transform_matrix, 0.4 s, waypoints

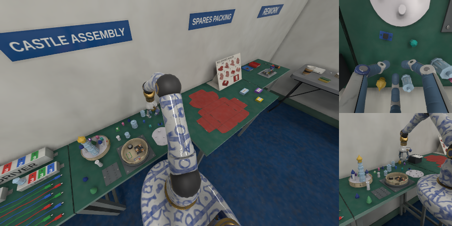R 578 -123 78, 1 1 -100, 50 86 1, 30, tips 0 -23 147, 20 12 146, -19 11 146. Base. Camera 6 106 739, 56 -39 -73, -57 -82 0
matrix: -0.863 0.505 0.008 0.578 0.505 0.863 0.011 -0.123 -0.001 0.014 -1.000 0.078; gripper: 0.030; thumb: 0.000 -0.023 0.147; index: 0.020 0.012 0.146; middle: -0.019 0.011 0.146
base: 0.000 0.000 0.000

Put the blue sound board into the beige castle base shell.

matrix: -0.740 0.673 -0.001 0.530 0.673 0.740 0.004 -0.146 0.004 0.002 -1.000 0.090; gripper: 0.031; index: 0.019 0.012 0.146; middle: -0.020 0.011 0.147
base: 0.000 0.000 -0.001
